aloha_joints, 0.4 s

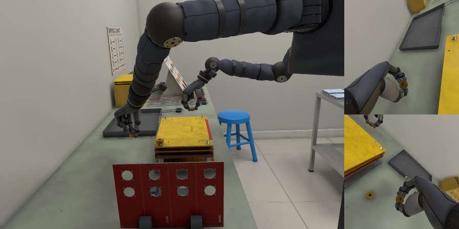R joints 39 16 -42 80 40 -65 -7, 601 -46 90, -1 0 -100, 73 68 -1, 17, tips 15 29 124, 23 61 125, 6 62 125, -11 43 56, -22 41 51. L joints 86 59 -120 91 49 -28 57, 583 351 93, 1 1 -100, -100 10 -1, 17, tips 15 -29 124, 24 -60 126, 6 -62 125, -10 -42 56, -22 -42 51. Torso joints 763. Base. Camera -167 980 448, 63 -72 -29, -76 -65 -5
[1.496, 1.035, -2.090, 1.588, 0.854, -0.488, 0.992, 0.17, 0.015, -0.029, 0.124, 0.024, -0.060, 0.126, 0.006, -0.062, 0.125, -0.010, -0.042, 0.056, -0.022, -0.042, 0.051, 0.675, 0.275, -0.725, 1.401, 0.705, -1.132, -0.125, 0.18, 0.015, 0.029, 0.124, 0.023, 0.061, 0.125, 0.006, 0.062, 0.125, -0.011, 0.043, 0.056, -0.022, 0.041, 0.051, 0.763, 0.000, 0.000, 0.000]

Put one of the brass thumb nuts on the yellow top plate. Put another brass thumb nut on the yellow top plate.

[1.665, 1.164, -2.267, 1.724, 1.444, -0.316, 0.083, 0.02, 0.017, -0.046, 0.119, 0.022, -0.051, 0.123, 0.006, -0.054, 0.122, -0.010, -0.042, 0.057, -0.021, -0.041, 0.052, 0.740, 0.107, -0.791, 1.341, 0.608, -1.169, -0.034, 0.03, 0.015, 0.039, 0.121, 0.023, 0.056, 0.123, 0.006, 0.057, 0.123, -0.010, 0.043, 0.056, -0.021, 0.041, 0.051, 0.764, 0.000, 0.000, -0.001]
